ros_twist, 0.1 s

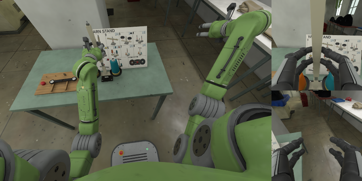R 623 -470 350, 83 -18 -53, -21 -98 1, 71, tips 19 -43 146, 18 44 146, -18 44 147, -18 -44 147. L 657 153 286, 97 0 -24, -1 -100 0, 16, tips 19 15 145, 18 -16 146, -18 -16 146, -18 16 145. Base. Camera 102 -9 659, 53 -6 -85, -12 -99 0

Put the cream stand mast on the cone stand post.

right_twist: {linear: {x: 0.000, y: 0.000, z: 0.000}, angular: {x: 0.00, y: 0.00, z: 0.00}}
right_gripper: {position: 0.071}
right_thumb: {thumb_x: 0.000, thumb_y: 0.000, thumb_z: 0.000}
right_index: {index_x: 0.000, index_y: 0.000, index_z: 0.000}
right_middle: {middle_x: 0.000, middle_y: 0.000, middle_z: 0.000}
right_ring: {ring_x: 0.000, ring_y: 0.000, ring_z: 0.000}
left_twist: {linear: {x: 0.000, y: 0.000, z: -0.020}, angular: {x: 0.00, y: 0.00, z: 0.00}}
left_gripper: {position: 0.001}
left_thumb: {thumb_x: 0.000, thumb_y: 0.000, thumb_z: 0.000}
left_index: {index_x: 0.000, index_y: 0.000, index_z: 0.000}
left_middle: {middle_x: 0.000, middle_y: 0.000, middle_z: 0.000}
left_ring: {ring_x: 0.000, ring_y: 0.000, ring_z: 0.000}
cmd_vel: {linear: {x: 0.000, y: 0.000}, angular: {z: 0.00}}
